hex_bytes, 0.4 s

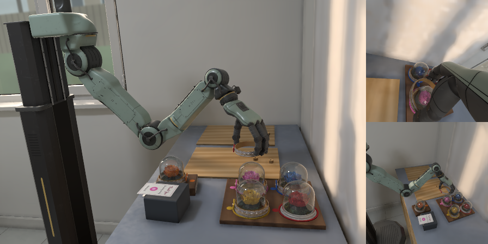R 202 398 1060, -1 100 1, 66 1 -75, 97, tips 20 -1 149, 27 115 150, 6 115 150, -16 110 145. Base. Camera 550, -2 27 96, 100 8 0

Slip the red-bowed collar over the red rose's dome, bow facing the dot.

699C908058028007E03028008008008007EB7FE8007EF800800800800800800800
